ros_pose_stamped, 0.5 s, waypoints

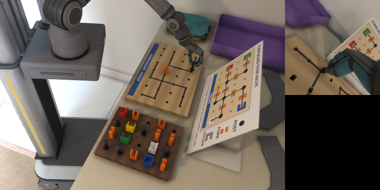R 578 78 832, 2 -5 -100, 92 -38 3, 6, tips 13 30 104, 18 48 106, 4 49 105. Base. Camera 304 -762 1573, 4 65 -76, 100 0 6
pose: {position: {x: 0.5776, y: 0.0783, z: 0.8323}, orientation: {x: 0.832, y: 0.554, z: -0.006, w: 0.024}}
gripper: {position: 0.0057}
thumb: {thumb_x: 0.0127, thumb_y: 0.0300, thumb_z: 0.1045}
index: {index_x: 0.0176, index_y: 0.0478, index_z: 0.1057}
middle: {middle_x: 0.0035, middle_y: 0.0487, middle_z: 0.1050}
base: {forward: 0.0000, left: 0.0000, turn_left: 0.000}

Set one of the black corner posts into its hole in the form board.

pose: {position: {x: 0.5773, y: 0.0781, z: 0.8195}, orientation: {x: 0.832, y: 0.554, z: -0.005, w: 0.024}}
gripper: {position: 0.0000}
thumb: {thumb_x: 0.0136, thumb_y: 0.0387, thumb_z: 0.1017}
index: {index_x: 0.0174, index_y: 0.0407, index_z: 0.1040}
middle: {middle_x: 0.0038, middle_y: 0.0450, middle_z: 0.1033}
base: {forward: 0.0006, left: 0.0002, turn_left: 0.000}
